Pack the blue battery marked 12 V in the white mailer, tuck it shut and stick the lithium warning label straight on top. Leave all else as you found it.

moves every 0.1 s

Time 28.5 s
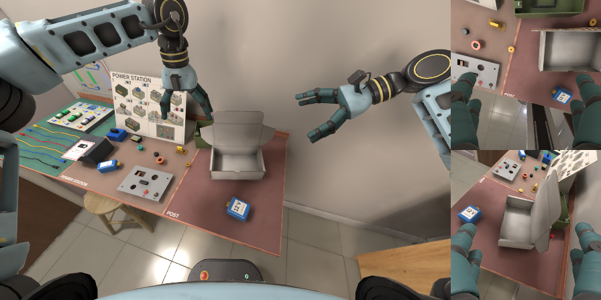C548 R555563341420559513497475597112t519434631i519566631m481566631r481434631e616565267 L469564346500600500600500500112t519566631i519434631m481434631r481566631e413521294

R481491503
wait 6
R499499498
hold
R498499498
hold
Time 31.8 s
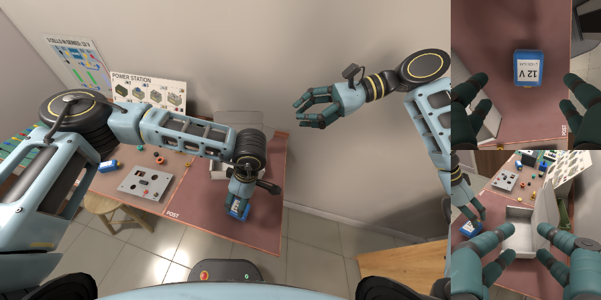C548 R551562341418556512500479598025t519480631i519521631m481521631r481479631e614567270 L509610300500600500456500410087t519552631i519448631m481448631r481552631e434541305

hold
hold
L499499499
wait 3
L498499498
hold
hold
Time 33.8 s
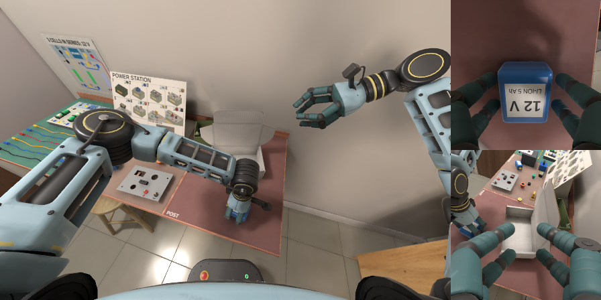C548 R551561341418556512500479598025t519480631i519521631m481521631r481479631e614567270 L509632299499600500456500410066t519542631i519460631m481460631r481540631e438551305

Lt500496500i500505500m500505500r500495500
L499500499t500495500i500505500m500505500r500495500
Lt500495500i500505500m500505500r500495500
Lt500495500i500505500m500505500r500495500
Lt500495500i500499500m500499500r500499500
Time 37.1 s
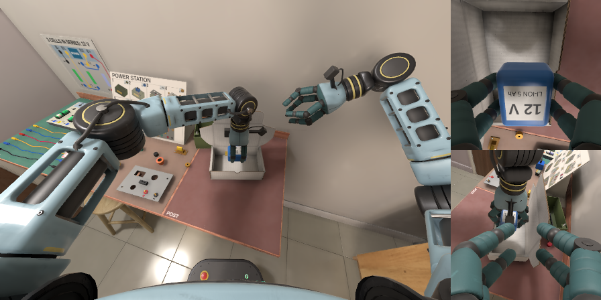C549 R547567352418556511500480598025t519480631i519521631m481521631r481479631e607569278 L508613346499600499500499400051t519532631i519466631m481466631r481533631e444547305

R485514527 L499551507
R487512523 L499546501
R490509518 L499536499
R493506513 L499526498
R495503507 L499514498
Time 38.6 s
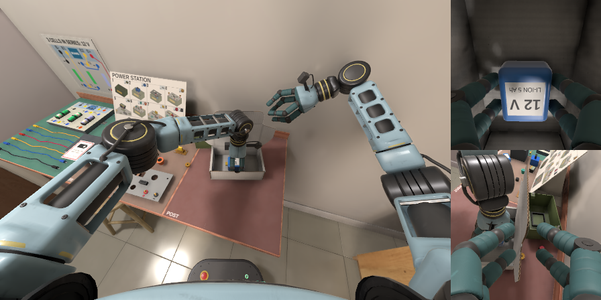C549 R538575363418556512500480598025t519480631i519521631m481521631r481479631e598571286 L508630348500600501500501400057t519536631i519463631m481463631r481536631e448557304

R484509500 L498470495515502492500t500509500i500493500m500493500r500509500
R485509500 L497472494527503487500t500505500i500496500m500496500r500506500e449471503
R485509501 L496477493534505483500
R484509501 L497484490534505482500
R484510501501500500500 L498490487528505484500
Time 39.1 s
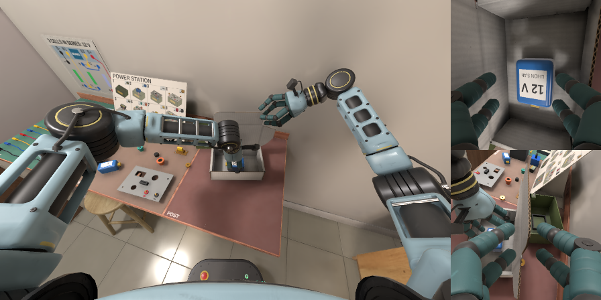C548 R532580364418556512500479598025t519480631i519521631m481521631r481479631e596574287 L508621347518590539499540408069t519542631i519457631m481458631r481542631e430547305

R484510501502500500500 L500495489518504489500
R485510500506500500500
R489509498515500500500 Lr500501500
R494507495525501500500 L500501498
R498505493532500500500 L500501498r500503500
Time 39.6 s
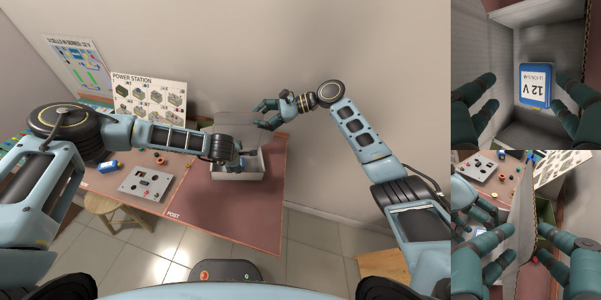C548 R527584364418553522500462592025t519480631i519521631m481521631r481479631e596578284 L508620345526584548500550413069t519542631i519458631m481458631r481540631e424547304

R499503491535500500500e520519469
R499503489536500500500 Lr500504500
R499504487536500500500
R499504486536500499500 Lr500505500
R499505486536500499500
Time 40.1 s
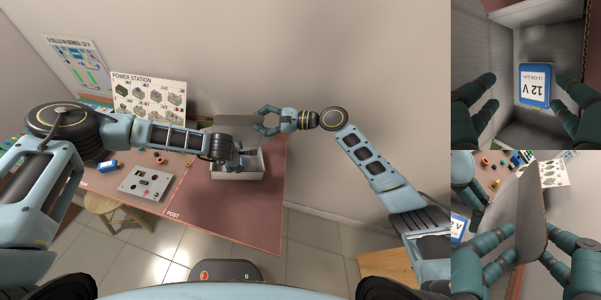C548 R527585361418538543500425566027t519480631i519523632m481521631r481479631e604585271 L508619346526584548499550413069t519542631i519458631m481458631r481540631e423546304

R499507487537500500500 Lr500506500
R498509488537499500500i500496499
R498511490537500500500i500494499 Lr500506500
R498513492537500499500r500501500
R499516493537500499500i500492498 Lr500506499
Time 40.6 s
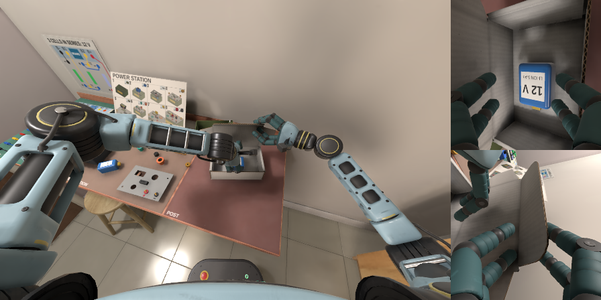C548 R527588356418509556500401516029t519480631i519524632m481521631r481481631e602596257 L508619346526584548499550414069t519542631i519458631m481458631r481541632e423546304

R499519495536500499500
R499523498530501500500i500491498
R499525501522501500500r500497501
R499520502513500500500i500490497r500496501
R499512501i500489497
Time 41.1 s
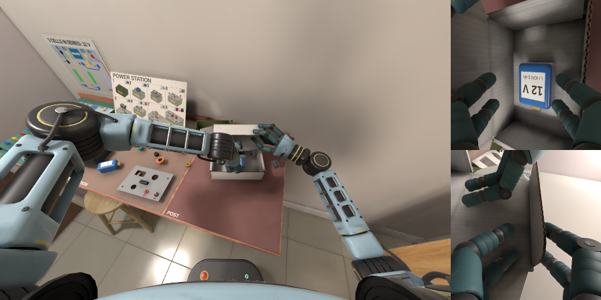C548 R527595356418489557500402482028t519480631i519524632m481521631r481481631e587609250 L508619346526584548500550414069t519542631i519458631m481458631r481542631e424546304

Ri500488497
Rr500497501 Lr500506500
R499502500500500500500i500489497r500496501
hold
Rr500495501
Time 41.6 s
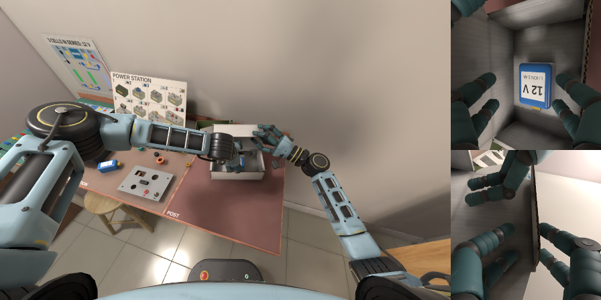C548 R527595356418489557500402480025t519480631i519520631m481521631r481482630e585610250 L508619346526584548500550414069t519542631i519458631m481458631r481543631e424546304

Rm500498499 Lr500505499
hold
R499497500496499500500t500498500i500493497m500501499r500492502 Lt500488500i500512500m500512500r500490500
R499488501490499500500i500494498r500491502 Lr500489500
R499481502480499500500i500495498e536476514 Lt500488500i500512500m500512500r500488500
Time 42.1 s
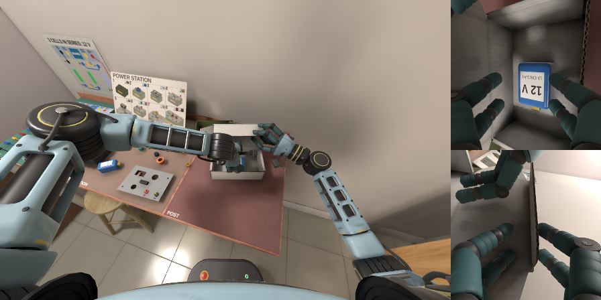C548 R527594356418492557500401487025t519478631i519519631m481522631r481476632e587609250 L508619346526584548500550413050t519533631i519466631m481466631r481535631e424547304

R499479504469499501500i500496498m500501500r500494501e548462522 Lt500488500i500512500m500512500r500488500
R500480505461499501500i500497498 L498495498t500489500i500512500m500512500r500488500
R500483505457500501500i500498499r500502500 L495487494t500495500i500505500m500505500r500490500
R505483503458501500500i500500499r500504499 L484478490498499498500t500496500i500506500m500505500r500495500
R512482498462501499500i500501501r500505499 L468473486495499494500t500497499i500504499m500504499r500497499
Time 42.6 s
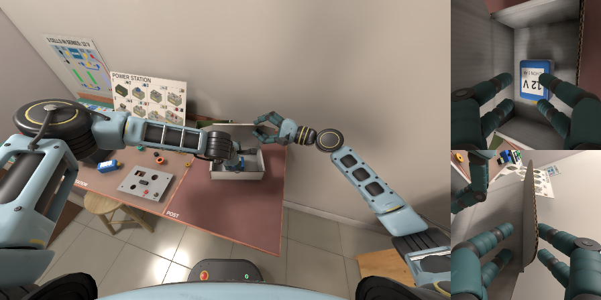C548 R527587358418522552500408539023t519478631i519517629m481522631r481475632e604592260 L506615344527584548501549413029t519522631i519477631m481477631r481522631e421545303

R522481492470501500500i500504502 L450472484491498490500t500492498i500511497m500511497r500491497
R530481484481500500500i500505502 L434475483487497486500t500497499i500504499m500504499r500495499e423490461
R538483485483502499500 L427474487484496483500t500501501i500499501m500499501r500500501
R544485491475505497500 L425470495481496481500t500504501
R545490503462509495500 L430464509480496481500m500497501r500503501
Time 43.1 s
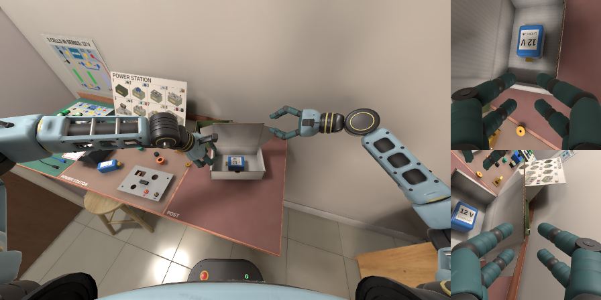C548 R542580354420541544501427568028t519478631i519522631m481522631r481477631e613579261 L480604339542585533513530405023t519520631i519480631m481480631r481519631e393541288

R540497513452512494500i500501500 L438458525480496482500
R529507520448515492500 L454459541481497483500i500499500
R516519521448518490500 L473467554483498485500
R505525519454518489500 L490479556487499489500
R498525514464515490500 L502490548492499493500
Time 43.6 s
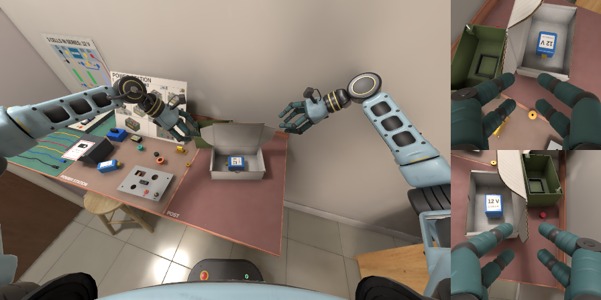C548 R552587361434573520514486598029t519478631i519522631m481522631r481477631e608571277 L466591356558580514520503402025t519521631i519479631m481480631r481520631e389543283

R495519508476510492500 L506497533496499496500
R496510502488506495500
L502500506
hold
hold
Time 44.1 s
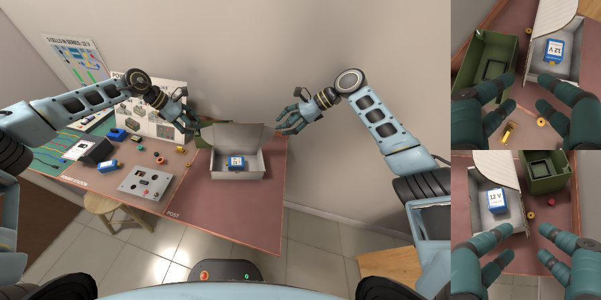C548 R551590362440579513521500598029t519478631i519522631m481522631r481477631e602569284 L467591362560579513520500402026t519521631i519479631m481480631r481520631e395545289

hold
hold
hold
R494507500t500503499i500497499m500498500r500504499 L506506499
R489515500t500506498i500491497m500492498r500510497 L512513500
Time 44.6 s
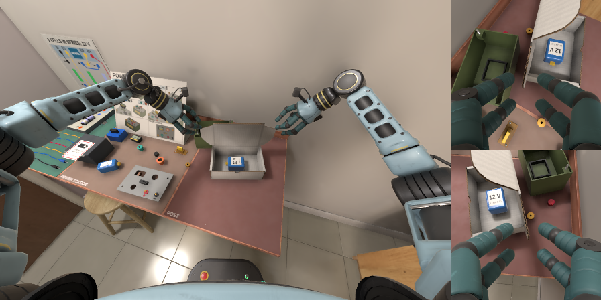C548 R550591363440579513521500598028t519478631i519522631m481522631r481478631e602569284 L468591363560579513521500402026t519521631i519479631m481480631r481520631e395545289

R483523502499500500500t500502499i500497499m500498500r500504499 L518521501
R480526503t500505499i500492498m500492498r500508498 L521526502500499500500e515507512
R479527503500503500500t500498501i500503501m500503501r500496501 L522528502500497500500
R479525501501508500500 L521526501500492500500
R484517498501518500500i500505502 L516518499501483500500
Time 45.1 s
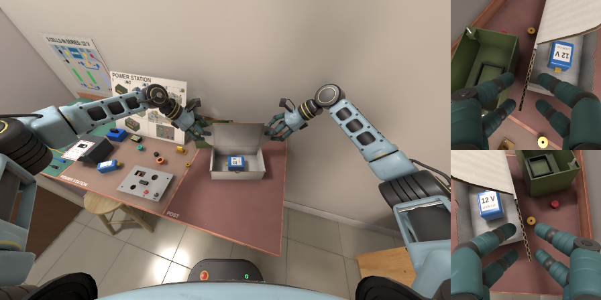C549 R542602364441579516526500597022t519481631i519519630m481519630r481481630e599574284 L477602364559579515526500403026t519521631i519479631m481480631r481520631e399547293

R489510495502527500500m500502501r500497501e515506482 L511509496502473500500
R493503492503533500500 L506503493503467500500
R494500490504535501500t500499500 L505500489504464499500
R495500488504536502500 L504500487504464498500
R494500487505536503500 L505500485504464497500
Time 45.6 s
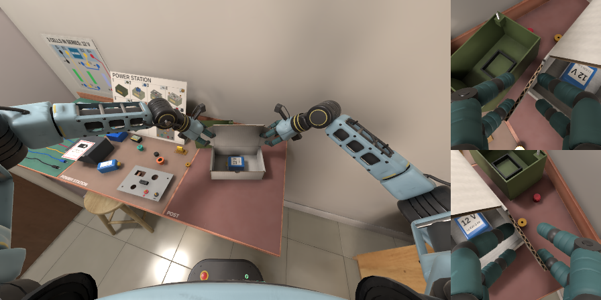C548 R540604362455578544566497575025t519479631i519521631m481521631r481479631e606575276 L479604362545578544566504425026t519521631i519479631m481478631r481520631e398539291

R493500486505536503500 L506500485504464497500
R492500486504536503500 L507500486504463497500
R490500488503537503500 L509500488504463497500e520503514
R489500489502537504500m500496499 L510499490503462496500m500505499e527505518
R486500491501537504500m500495499 L512498491502462496500e536505521
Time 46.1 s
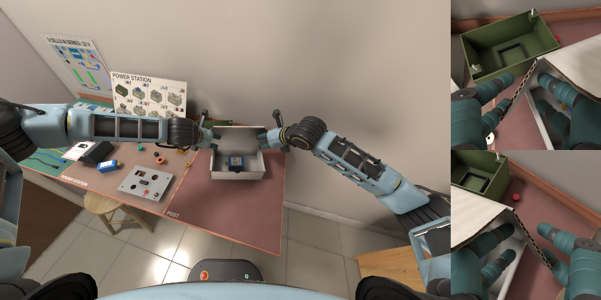C548 R537605358480574564594497533026t518479631i519521631m481524632r481479631e606580273 L481605358520574564594503467026t519521631i519479631m481475632r481520631e403537294

R485499492500537503500m500494499 L514499492501462496500m500507499
R484499494499534503500m500493498 L516499493500466497500
R485498495498528502500t500500501m500492498 L515499495499472498500m500508498
R493498498497512501500m500492498 L506498498497488499500m500508498
R502498502496494500500m500492498 L497498502496505500500m500508498
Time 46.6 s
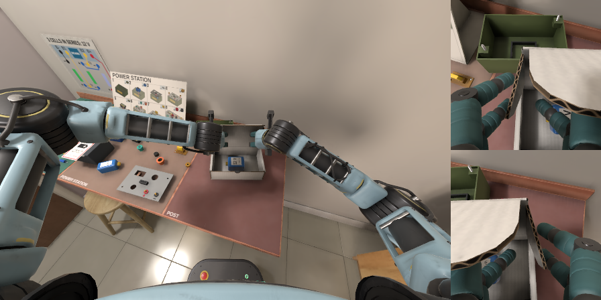C548 R533604356501575566600501498025t518479632i519521631m481521631r481479631e594586280 L486604356499575567600500502026t519521631i519479631m481479631r481520631e416539301

R510498504496478499500e521486491 L489498505496521501500
R512498505496468499500t500500499e529482486 L486498505496531501500
R513498505497463499500e529480485 L486498506497537501500
R513497505498462499500 L487498505497539501500m500503499
R514493503498462500500 L486494502498538501500
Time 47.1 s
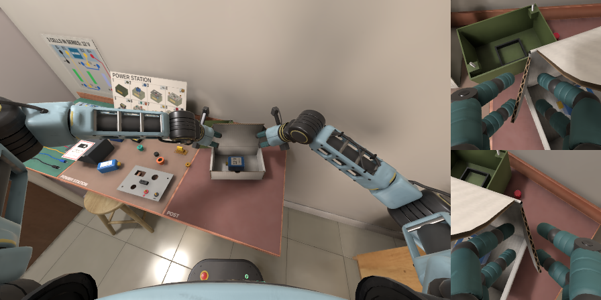C548 R537604358475578557591499542025t518479631i519521631m481517630r481479631e604580276 L481604358525579556591501458026t519521631i519479631m481483630r481520631e403538295

R515488499498466500500m500499500 L485488499499535500500m500501500
R516478491499476500500m500501500 L483478492500524499500m500499500e475490479
R516472485m500503501 L483471486500513499500m500497501
R514471483m500504501 L485471483m500496501
R512475484500498500500 L488475484
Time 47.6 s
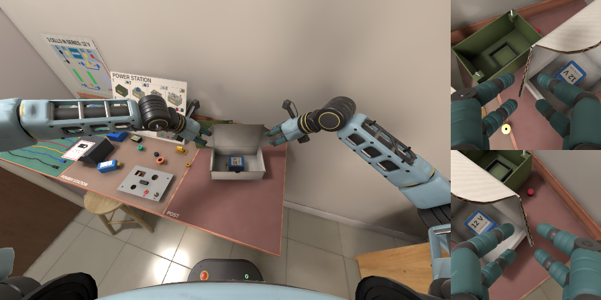C548 R543595354461579547577500564025t518479631i519521631m481519631r481479631e611573271 L475595354540578548577500436026t519521631i519479631m481481631r481520631e393534286

R508484490 L492484490
R504492495
hold
hold
hold
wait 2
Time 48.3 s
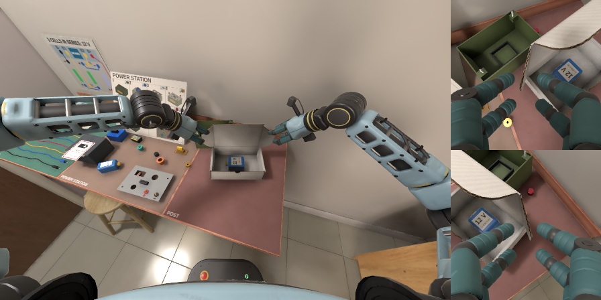C548 R545592353461579547577500564025t518479631i519521631m481520631r481479631e613571270 L474592353540579547577500436026t519521631i519479631m481480631r481520631e391533283

hold
L500500499
hold
L500500498
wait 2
L500500499
hold
R500498500497502502500t500488500i500512500m500513500r500488500 L499498500497498499500t500512500i500488500m500487500r500512500
R502496502492506505500t500482500i500518500m500518500r500482500 L498496502493495496500t500518500i500482500m500482500r500518500
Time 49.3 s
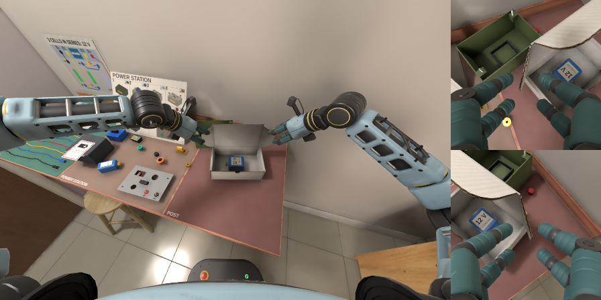C548 R545592353460579546577502563035t518474631i519525631m481525631r481475631e612571270 L474592353539579546577498437035t519526631i519475631m481475631r481525631e391533284

R504493505484512510500m500517500 L496493505485489491500m500483500
R506490509476518515500t500491500 L493490509476482485500
R509487512469523520500 L491487512468477481500
R510485513463527523500 L489485514462473477500
R511484514460529524500 L490485515459471475500
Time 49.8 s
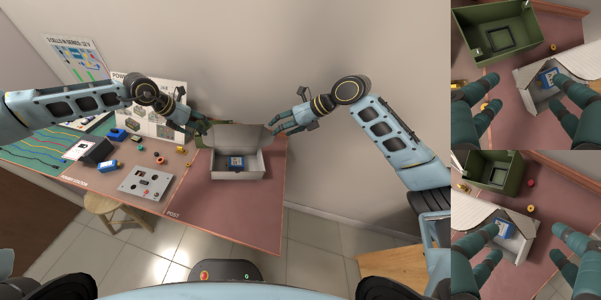C548 R547589356453583529586536537061t518462631i519538631m481538631r481462631e607571277 L471589356546584530586465463061t519539631i519462631m481462631r481538631e392535285

R511484514459530525500 L491484517458470474500
R503489519465524523500 L499489522464477476500
R488499529477512519500 L512497530476489481500
R477509531488503516500 L522508529488497484500
R474517523495500514500 L524517520495499486500
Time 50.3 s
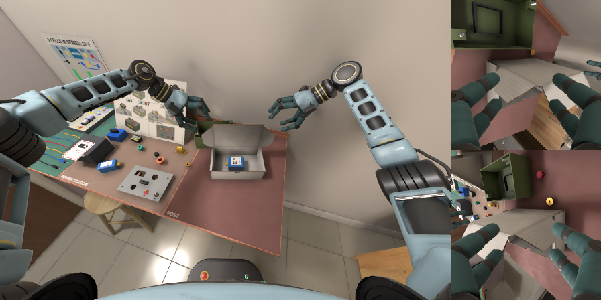C548 R546586365433574508573567491061t518462631i519538631m481538631r481462631e596569289 L473586366566575508574433509061t519539631i519461631m481462631r481538631e400542293

R479519508496503511500 L519518507496496488500
R486514495493508508500 L512513495493493491500
R491508489491510506500 L508507489491491494500e497503498
R494504488491509504500 L507504488490491496500
R493503491491508503500 L507503490491492497500
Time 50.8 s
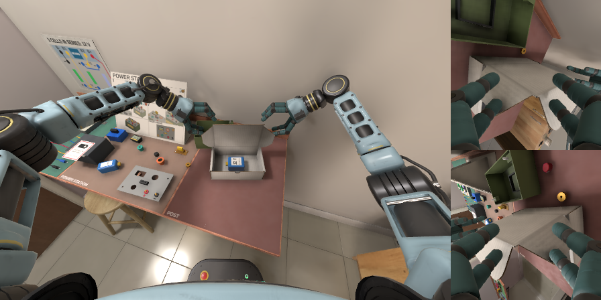C548 R540591365425566508563574476061t518462631i519538631m481539631r481462631e594574288 L479591366575566507563426524061t519539631i519461631m481461631r481538631e402546295

R493502492492507502500 L507502492492493498500
R491501493493506502500 L507502493494494499500
R490500493495504501500 L509501493495496499500
R487500494497503500500m500499500 L512500494497497500500m500501500
R486500495m500498500e499499502 L514500495498498501500
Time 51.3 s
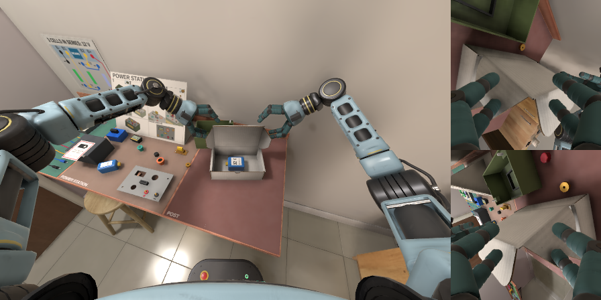C548 R536592363425566507560572465061t518462631i519538631m481541631r481462631e595576287 L483592363575566507560428534061t519539631i519461631m481460631r481538631e401546294

R485500497500500498500 L515500496500500502500m500502500
R485499498501499497500m500497500 L516499497501501503500
R487499499502498497500m500496500 L513499498502501503500m500503500
R491499499 L508499499
Rm500496500 Lm500504500
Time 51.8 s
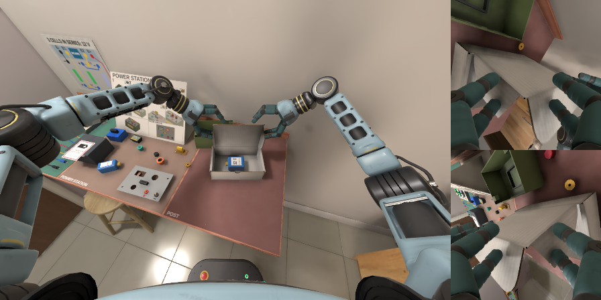C548 R531592363427568507563571467061t518462631i519538631m481540631r481462631e594575288 L487592363572569507563430533061t519539631i519461631m481460631r481538631e404544296

Rm500495500
Lm500504500
hold
Rm500495501 Lm500504500
Lm500504500
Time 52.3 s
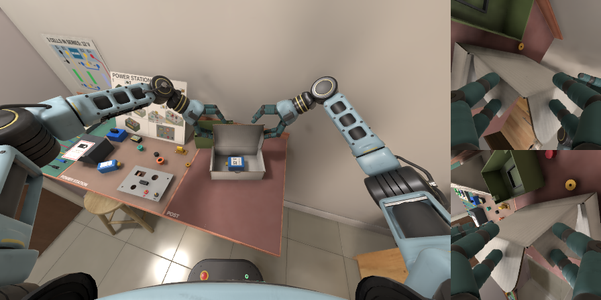C548 R531592363427568507563571467061t518462631i519538631m481539631r481462631e593575288 L488592363572569507563430532061t519539631i519461631m481461631r481538631e404544296

Lm500505500
Rm500495500
hold
hold
R496499495505499496500 L503500495505501503500
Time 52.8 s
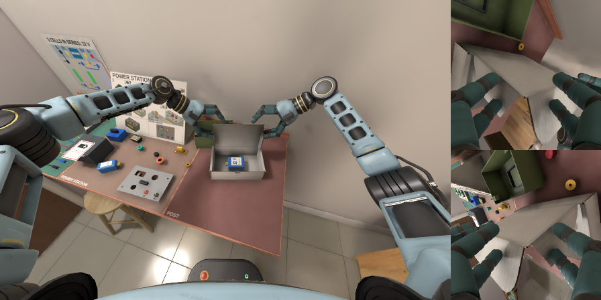C548 R531592363427568507563571468061t518462631i519538631m481538631r481462631e594575288 L488592363572569507563430532061t519539631i519461631m481461631r481538631e404544296

R494500492511498492500 L504500491510503507500
R493501486516497491500 L504501485516504508500
R495502481519496493500 L503502480520504507500m500503501
R497505477522496496500m500497500 L503505476522504505500
R498507474523496497500 L502507474524503503500
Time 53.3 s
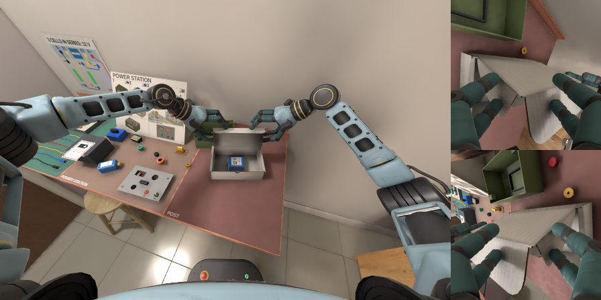C548 R529593358434572519571569485061t518462631i519538631m481538631r481461631e599577282 L489593358567572519571431515061t519539631i519461631m481463631r481539631e400540293

R498510473524497498500 L502510473524503502500
R498512473524497498500m500498500 L502512473524503502500m500502500
R498513474523497499500 L502514474524503502500m500501500
R498514476523497499500m500499500 L502515474523503502500e493491491
R498514479521498499500 L503514476521503501500m500500499
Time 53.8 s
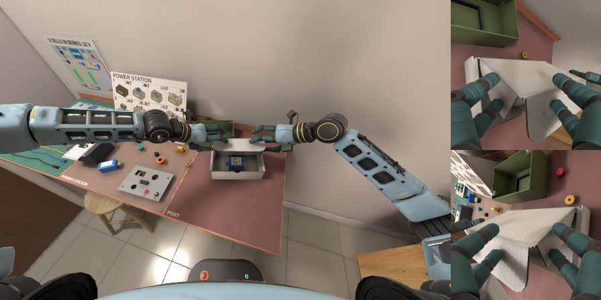C548 R529598348434563541573567513061t518462631i519538631m481537631r481461631e610580267 L488598348565564542574434488061t519539631i519461631m481463631r481540631e394534287

R498513482519499499500m500500499 L504513479518503500500
R498509487513499499500 L503509486514501500500m500500499r500498501
Lm500501500
Rm500499500
R500500499501500500500m500499501
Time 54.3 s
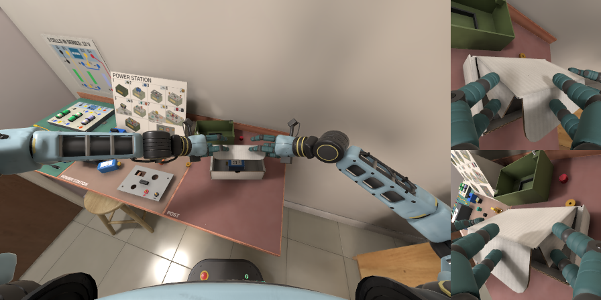C548 R529600344435557549573564523061t518462631i519538631m481539630r481461631e614580259 L489600344565557550574436477061t519539631i519461631m481460631r481539631e389543284

R500500499m500498501
Lr500499500
Lm500503501
R501500499 L498499499t500498500i500502499m500503500r500498499
R504500499 L493494499t500493500i500509499m500510500r500491499
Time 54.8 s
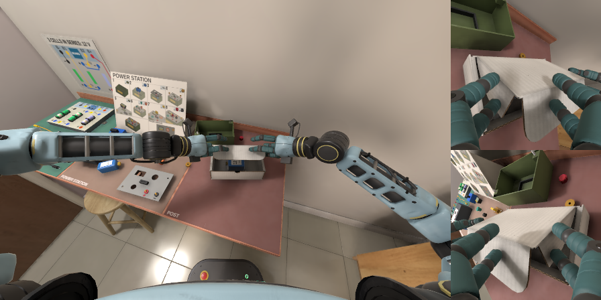C548 R529600344435557550574564523061t518462631i519538631m481539631r481461631e614580259 L489600344565557550574436477060t519538631i519462631m481460631r481539631e389543284

R507500499 L489487500500503502500i500509499m500510499
L489478500501508507500t500494499i500509499m500511499r500490499
Rr500502500 L493473501503514515500t500501500i500498500m500502500r500500501e513448498
Rr500503500 L501476501505523525500r500503500e521456506
Rr500504500 L509482499506531533500i500495501
